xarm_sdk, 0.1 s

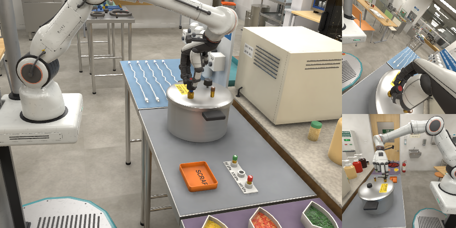R 615 8 248, 1 0 -100, -30 95 0, 26, tips 21 41 176, 34 86 178, 8 90 178, -14 61 79, -31 59 72. Base. Camera 333 -1186 735, 15 87 -46, 99 -15 5
arm.set_servo_cartesian([615.0, 8.1, 247.6, 179.9, 0.4, -162.4])
arm.set_gripper_position(161)
arm.move_thumb(21.1, 41.0, 176.4)
arm.move_index(33.7, 86.2, 178.1)
arm.move_middle(8.5, 89.9, 177.5)
arm.move_ring(-14.2, 60.9, 79.0)
arm.move_little(-31.4, 59.2, 71.8)
base.move(0.0, 0.0, 0.0)

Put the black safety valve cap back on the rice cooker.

arm.set_servo_cartesian([615.1, 8.6, 242.4, 180.1, 0.4, -162.4])
arm.set_gripper_position(69)
arm.move_thumb(23.4, 65.3, 169.3)
arm.move_index(31.4, 73.2, 174.0)
arm.move_middle(8.6, 78.6, 173.5)
arm.move_ring(-14.5, 60.5, 79.5)
arm.move_little(-30.9, 59.2, 71.8)
